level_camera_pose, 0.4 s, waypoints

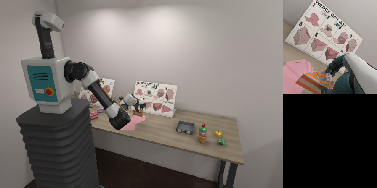R -17 651 1313, 15 95 26, 50 -30 81, 33, tips 15 22 124, 24 70 125, 6 71 125, -10 43 56, -22 42 51. Base. Camera 789, 0 36 93, 100 1 0
R496663578515595526550470581033t500500500i500500500m500500500r500500500l500500500 B500500500

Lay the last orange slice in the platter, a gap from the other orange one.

R495663579515595526550470581018t502521495i498489497m500492498l501499501 B525618598
